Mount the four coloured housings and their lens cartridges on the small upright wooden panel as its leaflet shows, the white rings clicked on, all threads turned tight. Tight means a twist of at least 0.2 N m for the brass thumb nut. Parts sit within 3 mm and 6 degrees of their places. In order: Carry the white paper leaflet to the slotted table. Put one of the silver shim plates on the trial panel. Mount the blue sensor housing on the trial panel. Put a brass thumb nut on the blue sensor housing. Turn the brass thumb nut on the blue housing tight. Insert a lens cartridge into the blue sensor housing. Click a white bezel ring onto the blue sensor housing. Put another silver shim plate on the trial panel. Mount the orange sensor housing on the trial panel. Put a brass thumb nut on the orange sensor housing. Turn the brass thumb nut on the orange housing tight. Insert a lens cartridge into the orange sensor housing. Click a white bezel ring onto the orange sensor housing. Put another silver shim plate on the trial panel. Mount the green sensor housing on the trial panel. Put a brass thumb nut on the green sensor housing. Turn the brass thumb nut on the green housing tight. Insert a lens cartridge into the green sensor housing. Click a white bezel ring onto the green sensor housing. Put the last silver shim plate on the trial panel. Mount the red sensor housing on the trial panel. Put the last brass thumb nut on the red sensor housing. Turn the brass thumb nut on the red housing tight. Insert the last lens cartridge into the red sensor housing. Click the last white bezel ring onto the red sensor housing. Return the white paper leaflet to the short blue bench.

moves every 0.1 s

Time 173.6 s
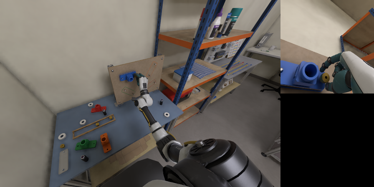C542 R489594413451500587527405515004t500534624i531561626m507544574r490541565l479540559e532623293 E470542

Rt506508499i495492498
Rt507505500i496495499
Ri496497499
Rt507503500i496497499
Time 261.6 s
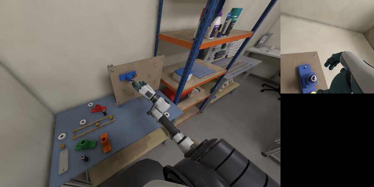C542 R494594383454503589437429470061t515509625i524585625m506585625r490540566l478539559e565622279 E470542

hold
hold
hold
hold
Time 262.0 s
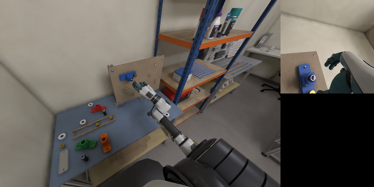C542 R494594382455503589437428470062t515508625i524585625m506585625r490540566l478539559e566622278 E470542

hold
B500500503
B500500511
B500500522
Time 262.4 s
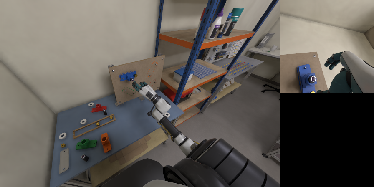C542 R494594382455503589437428470062t515508625i524585625m506585625r490540566l478539559e566622279 E470542

B500500533
B500500544
B500501554
B500501562
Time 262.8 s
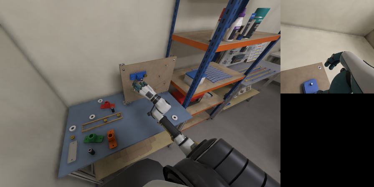C542 R494594382455503589437428470062t515508625i524585625m506585625r490540566l478539559e566622278 E470542

B500501569
B499500574
B499500578
B500500581
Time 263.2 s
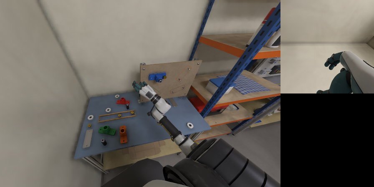C542 R494594382455503589437428470062t515508625i524585625m506585625r490540566l478539559e566622278 E470542

B500501582
B500501581
B500501579
B500500575
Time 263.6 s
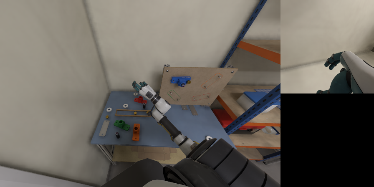C542 R494594382455503589437428470062t515508625i524585625m506585625r490540566l478539559e566622278 E470542

B499500568
B499500561
B500501552
B500501544
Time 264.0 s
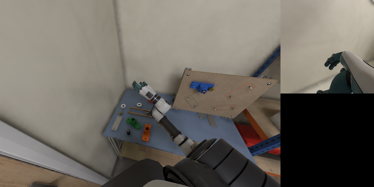C542 R494594382455503589437428470062t515508625i524585625m506585625r490540566l478539559e565622280 E470542

B500500532
B500500522
B500500510
hold
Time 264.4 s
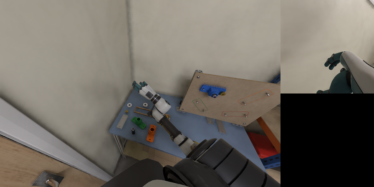C542 R494594382455503589437428470062t515508625i524585625m506585625r490540566l478539559e566622278 E470542

hold
R507502500494504498500 B500500500
R514507501488508495500
R517512504485510494500
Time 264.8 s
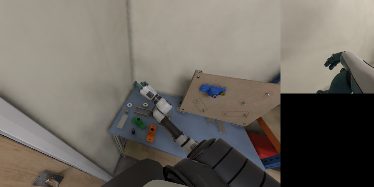C542 R497596383459511591434428479062t515508625i524585625m506585625r490540566l478539559e570620277 E470542

R516516507484510493500
R514519511483510494500
R512521513483511495500
R510523516483511496500
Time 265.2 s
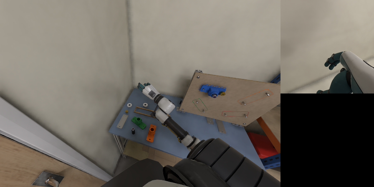C542 R504604387473534590427432504062t515508625i524585625m506585625r490540566l478539559e575617277 E470542

R508523517483510497500
R506524517483509498500
R507524517483509498500
R506525517483508498500
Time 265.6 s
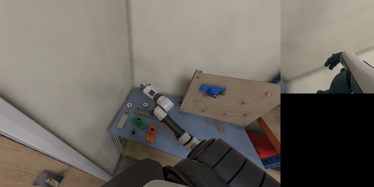C542 R508615393486554583427438528062t515508625i524585625m506585625r490540566l478539559e571619279 E470542

R505524517482508498500
R504525516482507498500
R503525516482507498500
R503525515482506498500
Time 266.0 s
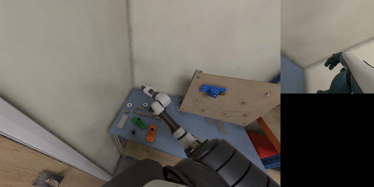C542 R511624398494571570429447547062t515508625i524585625m506585625r490540566l478539559e564620285 E470542

R502523514482505498500
R501522512481504499500
R500522511481503499500
R499521509481503499500
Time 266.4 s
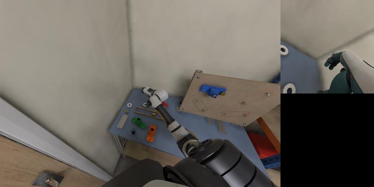C542 R512636404499588548432465564062t515508625i524585625m506585625r490540566l478539559e557619293 E470542

R498519508481502499500
R497518506481502500500
R497516504481501500500
R497515502481501500500
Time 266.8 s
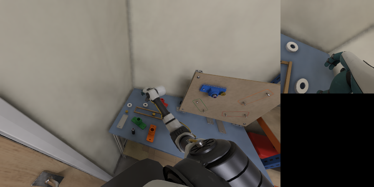C542 R511645405501597524433483573062t515508625i524585625m506585625r490540566l478539559e550616302 E470542

R497514501482501500500
R497517499484501501500
R498519498488500501500
R499513498493500501500
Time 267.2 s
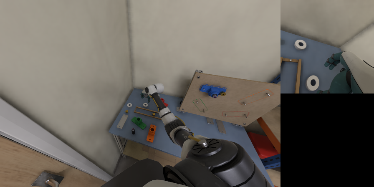C542 R510652405500600502434498575062t515508625i524585625m506585625r490540566l478539559e544612309 E470542

R499504498498500500500
hold
hold
hold
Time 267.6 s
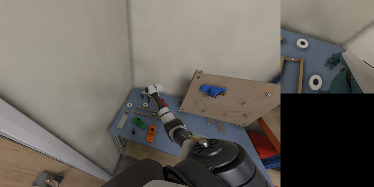C542 R510654405500600500434500575062t515508625i524585625m506585625r490540566l478539559e543611310 E470542

R500498499
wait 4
R501497499
hold
hold
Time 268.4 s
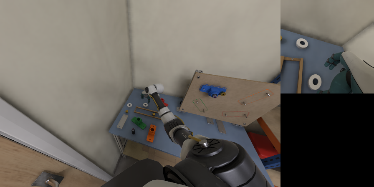C542 R511654405500600500434500575062t515508625i524585625m506585625r490540566l478539559e543611310 E470542

hold
R500515500
R500532501
R500540500
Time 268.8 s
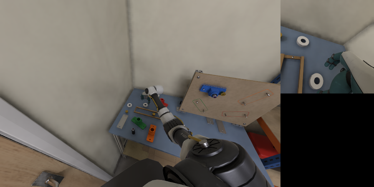C542 R511660405500600500434500575062t515508625i524585625m506585625r490540566l478539559e541611310 E470542

R499533500
R499524498
R500514498
R500505498
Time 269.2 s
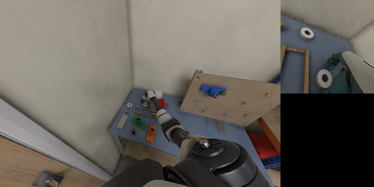C542 R511671405500600500434500575062t515508625i524585625m506585625r490540566l478539559e539611310 E470542

hold
hold
hold
Rt500505500i500495500m500495500
R500498499
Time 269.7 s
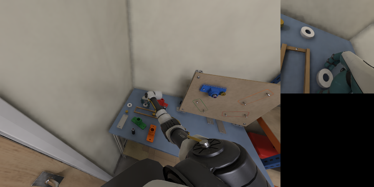C542 R511671405500600500434500575057t515510625i524583625m506583625r490540566l478539559e538611310 E470542

Ri500495500m500495500
Rt500504500i500495500m500495500
Rt500504500i500495500m500495500
Rt500504500i500495500m500495500
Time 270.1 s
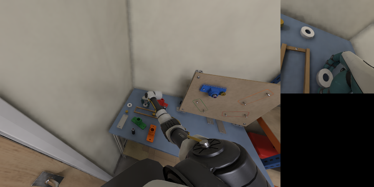C542 R511671405500600500434500575046t515515625i524576625m506576625r490540566l478539559e538611310 E470542

Rt500504500i500495500m500495500
Rt500504500i500495500m500495500
Rt500501500i499499500m500499500
Rt501514498i499494499m500494498r500500499l501500499
Rt502529493i498488497m500488496r500500497l501500497
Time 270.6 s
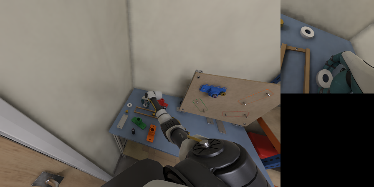C542 R511671406500600500434500575042t515516625i524573626m506574626r490540566l479539559e538611310 E470542

Rt503538487i498482495m500483493
Rt503533490i498484496m500484494r500500497
Rt502524494i499488497m500487496r500500497l500500498
Rt501524494l500500498
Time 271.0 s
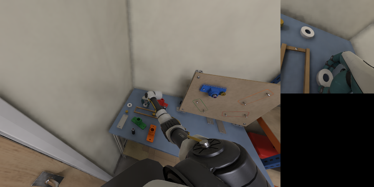C542 R511671405500600500434500575039t516519624i524573625m506573625r490540562l479540556e538611310 E470542

Rr500500497l500501498
Rr500501497l501501498
R499496499
R499484499r500501498l500501498
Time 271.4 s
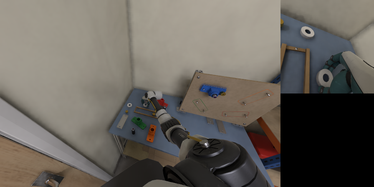C542 R511671405500600500434500575039t515518624i524572625m507573625r490541559l479541553e538611310 E470542

R500471499501500500500
R502469499506500500500
R503476498512500500500t502525494r500501499l500501499
R503482498517500500500t502527493i498487497
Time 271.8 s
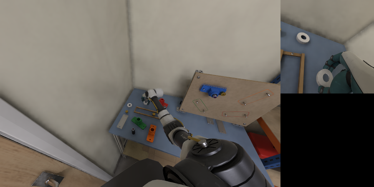C542 R511662406500600508434494575039t515518624i524572625m507573625r490541557l478542552e543614307 E470542

R503484498520500501500r500501499l500500499
R504483497521500502500t502525494i498488498r500501499
R504482496521499502500t502528492i498487497m499486495
R503480495521499502500t503532490i498484496m499484494
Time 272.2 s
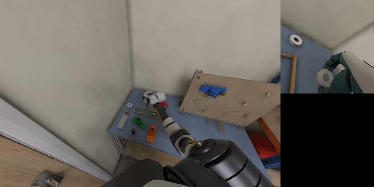C542 R513655407498594534434473570039t515519624i524573625m506573625r490543556l478542551e551619297 E470542

R502479493521499503500t503535488i498483495m499482493
R501477491521498504500t503535489
R501475489520497504500
R500474488520497504500m500483494
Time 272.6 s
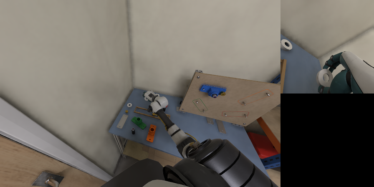C542 R513646405493581558434452558039t515519624i525572625m505573625r490543556l478542551e558621288 E470542

R500472486520496504500
R498471483520495504500
R497469482520494504500
R495469480520493504500
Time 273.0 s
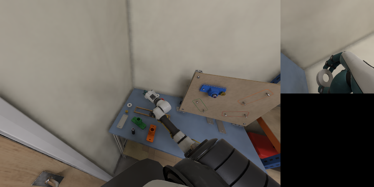C542 R512635400485562577434436539039t515519624i525572625m505573625r490543556l478542551e565621280 E470542

R494468480519492504500
R494470481516492503500
R494472483514493502500
R494474483513493501500
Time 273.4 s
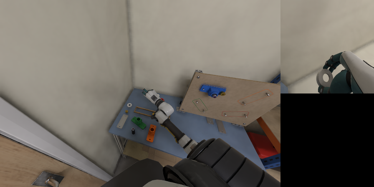C542 R510623393475543587434427517039t515519624i525572625m505573625r490543556l478542551e571620275 E470542

R492473481513492501500e510496495
R490471480514490500500
R487466479515489499500
R487469480515489499500
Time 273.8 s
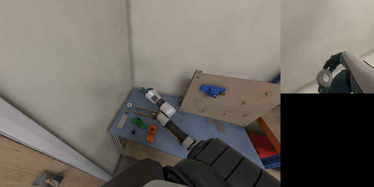C542 R506611386464526589434425495039t515519624i525572625m505573625r490543556l478542551e575618274 E470542

R484468481515489499500
R481466485516490500500
R474468494515493502500
R471474503513495504500
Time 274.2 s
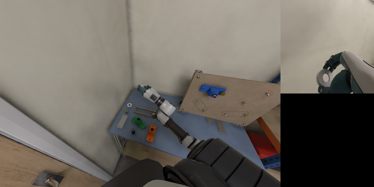C542 R499598380453508588436429472039t515519624i525572625m505573625r490543556l478542551e574618276 E470542

R477483505508497503500
R488493503
hold
hold
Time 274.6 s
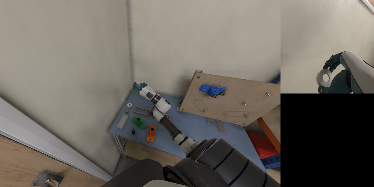C542 R493594381451501587438429465039t515519624i525572625m505573625r490543556l478542551e566621279 E470542

hold
B500500498
B500500490
B500500479
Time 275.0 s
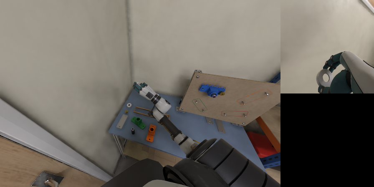C542 R493594381450501587438429465039t515519624i525572625m505573625r490543556l478542551e566621279 E470542

B500500468
B500500458
B501500449
B501500440
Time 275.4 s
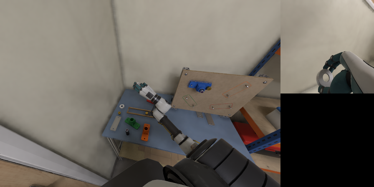C542 R493594381450501587438429465039t515519624i525572625m505573625r490543556l478542551e566621279 E470542

B500500434
B500500427
B501500422
B501500420
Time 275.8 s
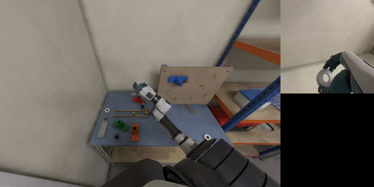C542 R493594381450501587438429465039t515519624i525572625m505573625r490543556l478542551e566621279 E470542

B500499418
B500499419
B501500420
B501500424
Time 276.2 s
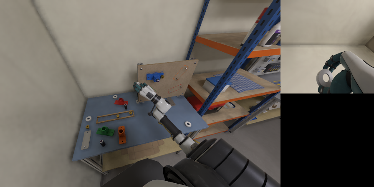C542 R493594381450501587438429465039t515519624i525572625m505573625r490543556l478542551e566621279 E470542

B500500429
Rt502535489i497483496m501484495 B500500435
B501500443
B501500452
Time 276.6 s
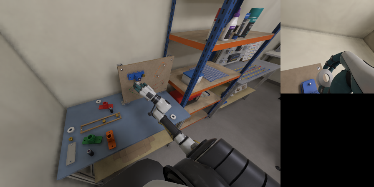C542 R493594381450501587438429465039t514519624i524572625m506573625r490543556l478542551e566621280 E470542

B500500462
Rt502528493i498486497m500486496 B500500472
Rt502524494i498488497m500488496 B500500483
hold
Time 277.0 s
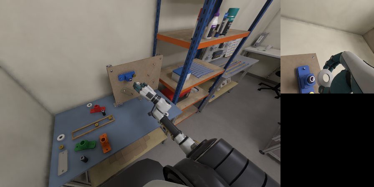C542 R493594381450501587438429465039t514519624i524572625m507574625r490543556l478542551e566621279 E470542

hold
hold
hold
hold
